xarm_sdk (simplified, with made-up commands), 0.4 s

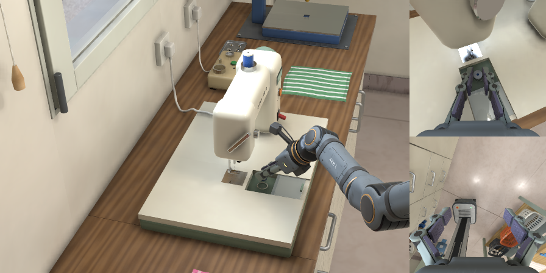R 642 -216 225, 0 0 -100, 0 -100 0, 106. L 699 395 40, 51 47 -72, 68 -73 0, 19. Camera -656 749 1150, 81 -12 -58, -17 -99 -4
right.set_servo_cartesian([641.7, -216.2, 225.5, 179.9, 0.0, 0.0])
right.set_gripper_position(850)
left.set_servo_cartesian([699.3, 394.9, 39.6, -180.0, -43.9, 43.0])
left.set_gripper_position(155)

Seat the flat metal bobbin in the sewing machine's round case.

right.set_servo_cartesian([641.2, -216.3, 225.7, 179.9, 0.1, 0.0])
left.set_servo_cartesian([703.6, 395.8, 26.6, -180.4, -44.0, 42.9])
left.set_gripper_position(115)
